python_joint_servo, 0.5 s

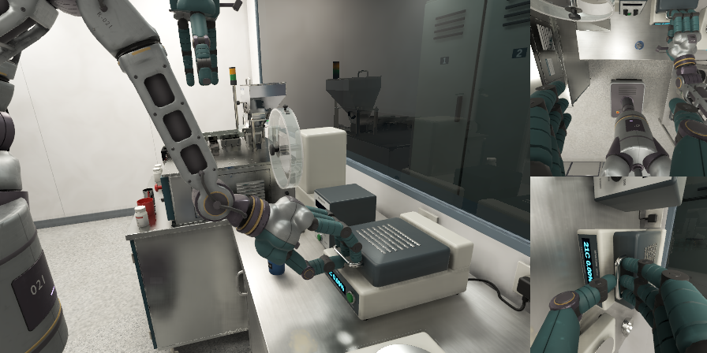R joints -21 57 -30 110 -3 -38 7, 901 -161 127, 83 3 -56, 56 2 83, 4, tips 0 -18 231, 37 19 236, 0 14 235, -37 20 236. L joints -23 19 -5 82 -18 86 111, 637 136 567, 0 0 -100, 0 -100 0, 202, tips 0 120 232, 37 -117 234, 0 -117 234, -37 -117 234. Torso joints 228. Camera 601 -747 543, 20 93 -30, 97 -23 -6
right.servo_j([-0.373, 0.999, -0.523, 1.918, -0.044, -0.662, 0.122])
right.gripper.move(0.004)
right.move_thumb(0.000, -0.018, 0.231)
right.move_index(0.037, 0.019, 0.236)
right.move_middle(0.000, 0.014, 0.235)
right.move_ring(-0.037, 0.020, 0.236)
left.servo_j([-0.396, 0.333, -0.079, 1.426, -0.308, 1.499, 1.930])
left.gripper.move(0.202)
left.move_thumb(0.000, 0.120, 0.232)
left.move_index(0.037, -0.117, 0.234)
left.move_middle(0.000, -0.117, 0.234)
left.move_ring(-0.037, -0.117, 0.234)
torso.move(0.228)

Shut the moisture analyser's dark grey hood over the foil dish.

right.servo_j([-0.386, 0.963, -0.525, 1.946, -0.052, -0.606, 0.118])
right.gripper.move(0.013)
right.move_thumb(0.000, -0.028, 0.231)
right.move_index(0.037, 0.027, 0.234)
right.move_middle(0.000, 0.025, 0.234)
right.move_ring(-0.037, 0.027, 0.234)
left.servo_j([-0.397, 0.330, -0.079, 1.427, -0.308, 1.500, 1.931])
